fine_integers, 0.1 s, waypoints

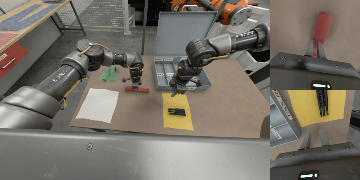R 420 -223 993, -1 0 -100, -100 5 1, 30. L 530 14 850, 0 0 -100, 100 -5 0, 14. Base. Head 2 58. Camera 119 2 1493, 53 2 -85, 4 -100 0
41996,-22273,99296,21660,-22703,-65,2963,52968,1351,85050,22717,21700,25,1374,0,0,0,363,10130

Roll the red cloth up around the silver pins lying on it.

42013,-22278,99291,21659,-22703,-66,2964,51809,1428,84884,22637,21784,-15,1359,-15,0,15,383,10132
